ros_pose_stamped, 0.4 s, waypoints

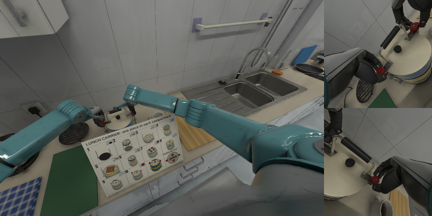R 610 -85 185, 0 -1 -100, 100 -5 0, 23, tips 7 27 124, 24 66 125, 6 65 124. L 602 94 184, 0 0 -100, -97 23 0, 24, tips 18 -27 125, 24 -66 125, 6 -67 125. Base. Head -26 45. Camera 104 -36 684, 64 -31 -70, -44 -90 0
right_pose: {position: {x: 0.6100, y: -0.0849, z: 0.1852}, orientation: {x: 0.726, y: 0.688, z: -0.003, w: 0.003}}
right_gripper: {position: 0.0227}
right_thumb: {thumb_x: 0.0074, thumb_y: 0.0274, thumb_z: 0.1236}
right_index: {index_x: 0.0241, index_y: 0.0657, index_z: 0.1250}
right_middle: {middle_x: 0.0059, middle_y: 0.0645, middle_z: 0.1239}
left_pose: {position: {x: 0.6017, y: 0.0943, z: 0.1845}, orientation: {x: 0.619, y: -0.785, z: -0.001, w: 0.001}}
left_gripper: {position: 0.0240}
left_thumb: {thumb_x: 0.0180, thumb_y: -0.0275, thumb_z: 0.1246}
left_index: {index_x: 0.0239, index_y: -0.0660, index_z: 0.1251}
left_middle: {middle_x: 0.0057, middle_y: -0.0669, middle_z: 0.1250}
base: {forward: 0.0000, left: 0.0000, turn_left: 0.000}
head: {pan: -0.451, tilt: 0.782}

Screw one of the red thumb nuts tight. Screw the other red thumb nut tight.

right_pose: {position: {x: 0.6104, y: -0.0850, z: 0.1853}, orientation: {x: 0.442, y: 0.897, z: -0.001, w: 0.001}}
right_gripper: {position: 0.0235}
right_thumb: {thumb_x: 0.0083, thumb_y: 0.0260, thumb_z: 0.1234}
right_index: {index_x: 0.0241, index_y: 0.0657, index_z: 0.1249}
right_middle: {middle_x: 0.0059, middle_y: 0.0647, middle_z: 0.1239}
left_pose: {position: {x: 0.6020, y: 0.0946, z: 0.1849}, orientation: {x: 0.823, y: -0.568, z: 0.000, w: -0.002}}
left_gripper: {position: 0.0287}
left_thumb: {thumb_x: 0.0162, thumb_y: -0.0249, thumb_z: 0.1246}
left_index: {index_x: 0.0238, index_y: -0.0679, index_z: 0.1251}
left_middle: {middle_x: 0.0058, middle_y: -0.0694, middle_z: 0.1250}
head: {pan: -0.449, tilt: 0.782}
